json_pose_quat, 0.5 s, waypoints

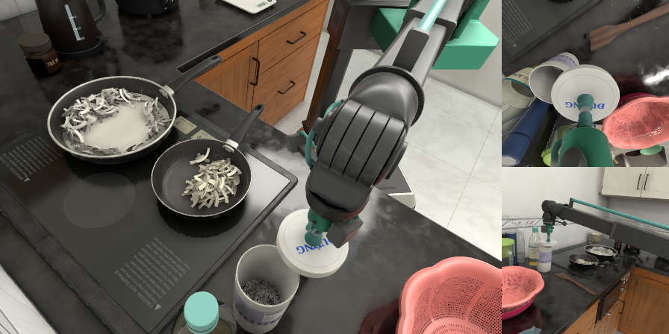R 804 -599 204, 0 0 -100, -50 86 0, 0. Camera 1005 -744 612, -63 14 -77, 12 99 8
{"arm": {"position": [0.804, -0.599, 0.204], "rotation": [0.002, 0.261, -0.965, -0.001], "gripper": 0.000}}

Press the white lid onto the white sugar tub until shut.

{"arm": {"position": [0.828, -0.659, 0.179], "rotation": [0.001, 0.257, -0.967, 0.000]}}
